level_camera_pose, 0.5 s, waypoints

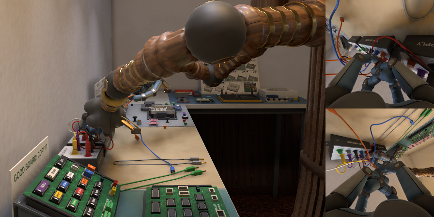R -101 196 1288, -36 59 -72, 4 -77 -64, 0, tips 0 21 146, 9 -1 173, 0 -24 103, -9 -1 174. L -218 299 1203, -35 64 69, 25 77 -59, 0, tips 0 -20 148, 14 -3 176, 0 25 106, -12 -3 174. Base. Camera 383, 0 18 98, 100 0 0
R475549572464559428504423436000t500500500i500500500m500500500r500500500 L446575551465564569525577441000t500500500i500500500m500500500r500500500 B500500500

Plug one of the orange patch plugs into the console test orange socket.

Rt500504495i492501495m500500505r508501495 Lt500494494i509502502m500501507r490502503
